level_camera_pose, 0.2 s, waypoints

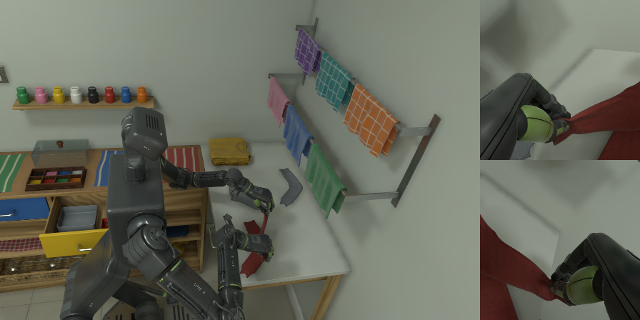R 202 1099 864, 34 94 8, 91 -35 20, 0, tips 12 38 125, 17 51 125, 4 50 127, -12 47 122, -28 49 109. L 222 1098 1082, 33 94 -6, -93 34 15, 0, tips 13 -41 125, 21 -52 126, 3 -51 126, -13 -47 122, -27 -49 109. Base. Camera 1383, 6 60 79, 100 -10 0
R551775466534594508591465520000t500500500i500500500m500500500r500500500l500500500 L556774520533594494407534515000t500500500i500500500m500500500r500500500l500500500 B500500500

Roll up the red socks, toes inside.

R552775466534594508592465520000t506525490i502485494m501490495r500501500 L557774520534594494408535516000t504476490i499514495m501507496r500499500
